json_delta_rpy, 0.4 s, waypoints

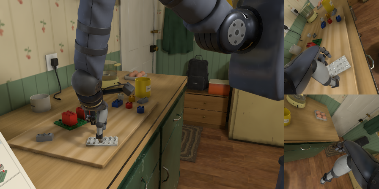R 465 -209 252, 0 0 -100, 100 0 0, 96, tips 15 -12 123, 21 106 124, 4 106 125, -13 107 122, -28 104 102. L 255 493 49, 0 0 -100, -89 45 0, 43, tips 15 -7 120, 15 -87 122, 6 -44 74, -9 -40 66, -21 -39 60. Base. Camera -374 703 390, 83 -46 -31, -49 -87 0

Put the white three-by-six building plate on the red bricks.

{"right": {"position": {"x": -0.1, "y": 0.6, "z": 0.2}}, "left": {"position": {"x": 0.5, "y": 1.4, "z": -35.5}, "rotation": {"roll": 0.0, "pitch": -0.3, "yaw": 0.0}, "grip": 0.34, "thumb": {"thumb_x": 0.1, "thumb_y": -8.6, "thumb_z": -12.2}, "index": {"index_x": 0.1, "index_y": 7.7, "index_z": -12.2}, "middle": {"middle_x": 0.5, "middle_y": 0.4, "middle_z": -0.2}, "little": {"little_x": 0.3, "little_y": 0.0, "little_z": 0.0}}}
